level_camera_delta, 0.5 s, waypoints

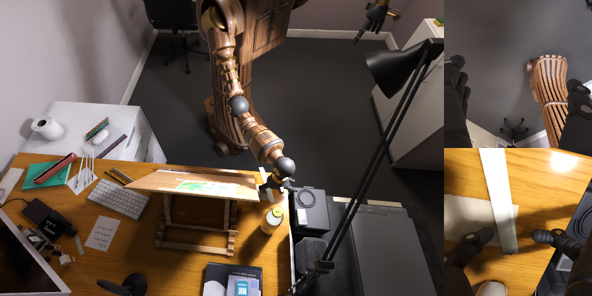R 205 992 378, -1 100 1, 99 1 17, 47, tips 0 -41 140, 23 100 131, 0 24 131, -23 99 132. L 668 667 1033, 0 100 0, -78 0 -63, 126, tips 0 76 145, 23 -74 147, 0 -74 147, -23 -74 147. Camera 1752, -3 85 52, 100 3 0

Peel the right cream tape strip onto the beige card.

R492505495500499500484t500509492i500503498m500493497r500503498 L500500500
